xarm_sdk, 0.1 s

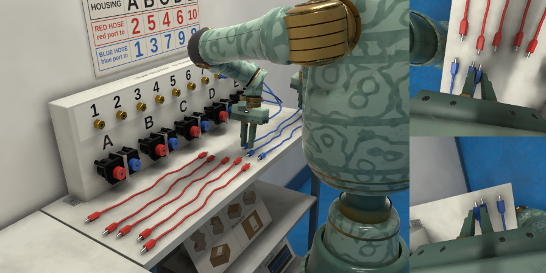R 372 -449 41, 21 -24 -95, -98 0 -21, 13. L 381 -45 36, 0 20 -98, 100 0 0, 15. Base. Camera -214 914 554, 57 -72 -40, -80 -60 -6
right.set_servo_cartesian([372.3, -448.6, 41.1, -167.3, -13.3, -93.0])
right.set_gripper_position(104)
left.set_servo_cartesian([381.0, -45.1, 35.6, 179.8, -11.3, 89.9])
left.set_gripper_position(119)
base.move(0.0, 0.0, 0.0)

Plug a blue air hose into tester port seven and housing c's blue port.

right.set_servo_cartesian([335.4, -449.3, 64.4, -167.5, -13.3, -93.0])
right.set_gripper_position(0)
left.set_servo_cartesian([341.0, -45.3, 49.2, 180.1, -11.4, 89.8])
left.set_gripper_position(0)
base.move(-0.1, 0.0, 0.0)
